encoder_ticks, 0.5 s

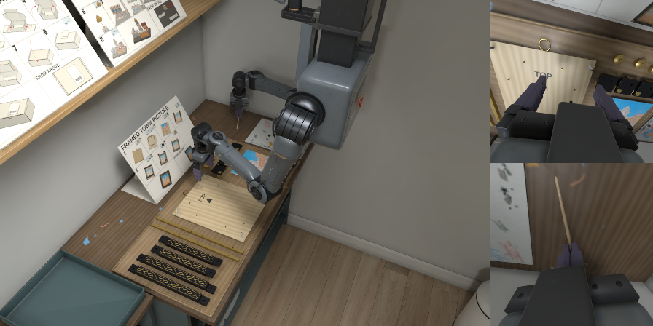R joints 24 11 19 61 -43 -87 -89, 534 -403 52, 0 1 -100, 94 33 0, 5. L joints 10 -2 -23 91 9 -101 14, 464 91 103, 0 0 -100, 0 -100 0, 94. Torso joints 557. Base. Camera -240 1229 1370, 30 -67 -68, -90 -43 2
2322,2178,2267,2739,1559,1062,1038,5,2162,2023,1788,3086,2155,894,2203,94,557,0,0,2048

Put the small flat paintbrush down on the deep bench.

2350,2224,2193,2615,1615,1172,1013,0,2162,2023,1788,3085,2155,894,2203,94,557,0,0,2048
